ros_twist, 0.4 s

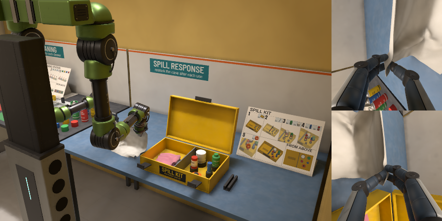R 537 -72 970, 74 38 -56, 61 0 79, 0, tips 0 -6 145, 12 4 146, -12 3 147. L 538 150 972, 78 -1 -62, -62 0 -78, 0, tips 0 2 145, 12 -5 147, -12 -6 147. Base. Camera -726 -1048 1736, 78 50 -38, 54 -84 -1

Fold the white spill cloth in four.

right_twist: {linear: {x: 0.037, y: 0.001, z: -0.027}, angular: {x: -0.01, y: 0.03, z: 0.00}}
right_gripper: {position: 0.000}
right_thumb: {thumb_x: 0.000, thumb_y: 0.000, thumb_z: 0.000}
right_index: {index_x: 0.000, index_y: 0.000, index_z: 0.000}
right_middle: {middle_x: 0.000, middle_y: 0.000, middle_z: 0.000}
left_twist: {linear: {x: 0.035, y: -0.002, z: -0.025}, angular: {x: -0.02, y: 0.04, z: -0.01}}
left_gripper: {position: 0.000}
left_thumb: {thumb_x: 0.000, thumb_y: 0.000, thumb_z: 0.000}
left_index: {index_x: 0.000, index_y: 0.000, index_z: 0.000}
left_middle: {middle_x: 0.000, middle_y: 0.000, middle_z: 0.000}
cmd_vel: {linear: {x: 0.000, y: 0.000}, angular: {z: 0.000}}
